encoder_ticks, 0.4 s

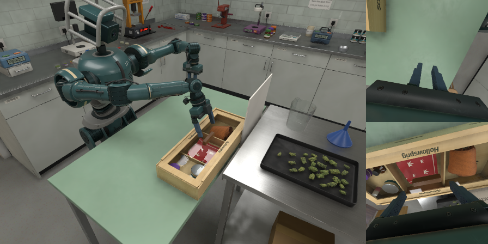R joints 101 -3 -102 56 -92 74 59, 607 54 148, 38 1 -93, -3 100 0, 110. L joints 91 86 -74 124 -80 104 -50, 329 368 171, 0 -1 -100, -100 -1 0, 25. Torso joints 404. Base. Camera 963 -664 763, -45 67 -59, 83 56 0
3202,2008,886,2686,997,2893,2725,110,3081,3025,1205,3456,1137,3227,1476,25,404,0,0,2048

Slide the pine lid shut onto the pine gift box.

3267,2187,942,2983,1057,2938,2637,110,3081,3026,1205,3456,1136,3227,1476,25,404,0,0,2048
